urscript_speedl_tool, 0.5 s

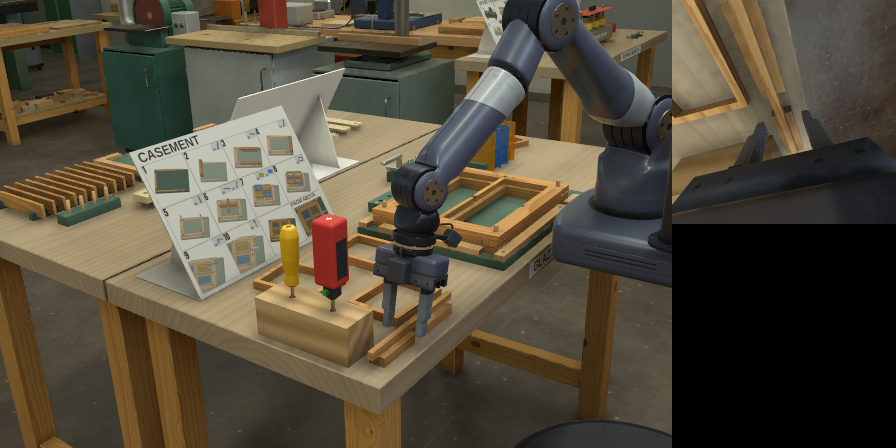R 85 607 1059, -13 98 -17, 79 0 -61, 51. Base. Camera 642, -2 38 93, 100 4 0

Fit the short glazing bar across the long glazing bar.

speedl(in_tool([0.001, 0.000, 0.030, 0.00, 0.00, 0.00]), a=5)
rq_move(136)
set_base([0.000, 0.000, 0.000])
